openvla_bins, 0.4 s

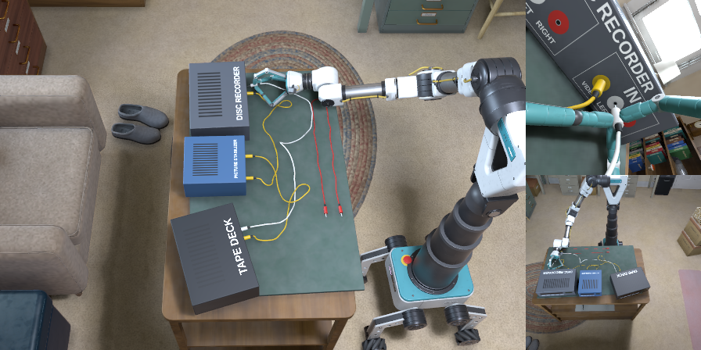R -53 -328 2201, -98 5 18, -5 -100 3, 6, tips 0 -6 165, 12 7 167, -7 4 167. Base. Camera 1785, 2 -50 -86

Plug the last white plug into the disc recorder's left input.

126 128 128 128 128 128 0 128 128 128 128 128 128 128 128 128 128 128 128
